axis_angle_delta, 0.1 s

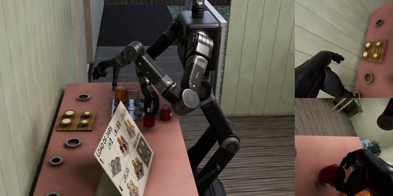R 246 224 103, 21 25 -95, -54 83 10, 42, tips 16 18 125, 24 75 125, 6 75 125, -10 40 60, -21 40 54. L 453 360 330, 33 9 -94, -70 69 -18, 96, tips 15 12 123, 23 -106 124, 6 -106 125, -10 -40 66, -21 -39 60. Base. Camera 355 1929 1026, -5 -90 -44, -100 5 1

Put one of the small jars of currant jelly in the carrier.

right position: -0.6 -4.1 2.0; rotation: -0.25 0.03 -0.97 0.3; gripper: 2.7; thumb: 0.3 4.2 -1.5; index: -0.2 -2.2 -0.5; middle: 0.0 -2.1 -0.7; ring: 0.0 0.0 -0.1; little: 0.0 0.1 -0.2
left position: 0.0 0.0 0.0; thumb: 0.0 0.0 0.0; index: -0.1 0.0 0.0; middle: 0.0 0.0 0.0; ring: 0.0 0.0 0.0; little: 0.0 0.0 0.0
base: 0.0 0.0 0.0
